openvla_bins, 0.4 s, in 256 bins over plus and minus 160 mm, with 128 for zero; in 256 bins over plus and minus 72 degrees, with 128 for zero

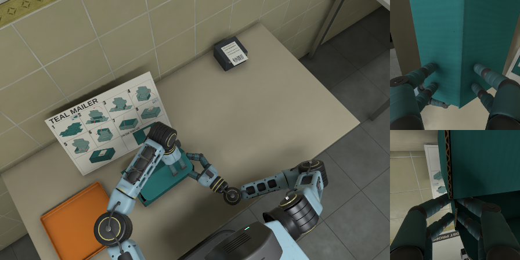R -30 112 1277, -76 -61 22, -65 69 -32, 3, tips 18 -11 131, 19 9 132, -19 11 131, -19 -9 130. L -83 122 1207, 7 48 87, -60 -68 42, 58, tips 18 37 131, 19 -37 131, -19 -37 131, -19 37 131. Base. Camera 1331, -1 -40 -92

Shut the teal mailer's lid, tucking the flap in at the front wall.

146 132 126 118 122 109 60 128 121 128 128 136 128 128 135 128 128 121 129 128 128 128 128 128 128 133 128 128 128 128 128 128 128 128 128 128 128 128 128 128 128
